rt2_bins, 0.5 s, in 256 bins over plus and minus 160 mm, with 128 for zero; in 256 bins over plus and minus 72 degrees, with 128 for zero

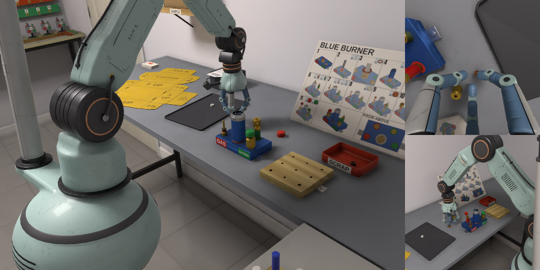R 500 3 908, -1 0 -100, 89 46 0, 21, tips 0 -19 145, 15 9 145, -17 10 145. Base. Camera -367 -664 1404, 64 61 -46, 65 -75 -9

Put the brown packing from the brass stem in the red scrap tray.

0 62 101 169 128 128 128 226 128 128 129 127 127 128 129 127 128 128 128 128
